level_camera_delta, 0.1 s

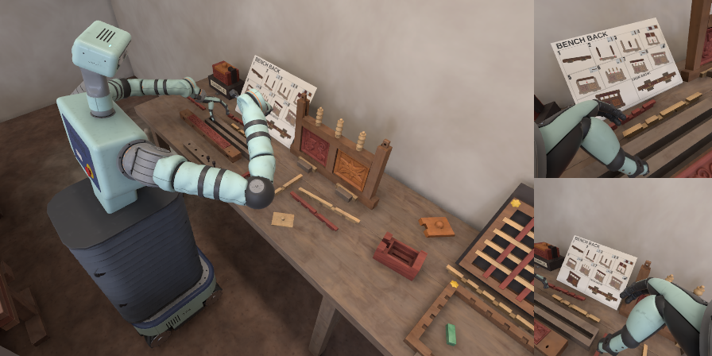R -40 695 978, -33 86 38, 76 0 65, 66, tips 13 0 105, 20 79 105, 5 79 105. L -225 905 1283, 32 87 -38, -76 0 -65, 67, tips 13 0 104, 20 -79 105, 6 -79 105. Base. Camera 1001, 0 72 69, 100 0 0

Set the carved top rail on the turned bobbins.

R498500501500500500499t500500500i500500500m500500500 L499500501500500500501i500499500m500501500 B477554500
